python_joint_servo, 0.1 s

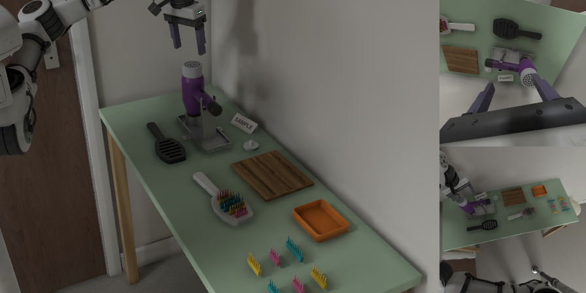R joints -50 105 73 82 78 102 139, 805 54 282, 11 -5 -99, -8 100 -6, 80. Torso joints 583. Base. Camera -103 -955 829, 60 59 -54, 70 -71 0
arm.servo_j([-0.867, 1.826, 1.277, 1.440, 1.370, 1.773, 2.422])
arm.gripper.move(0.080)
torso.move(0.583)
base.move(0.000, 0.000, 0.000)

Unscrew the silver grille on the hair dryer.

arm.servo_j([-0.786, 1.829, 1.351, 1.224, 1.394, 1.828, 2.544])
arm.gripper.move(0.079)
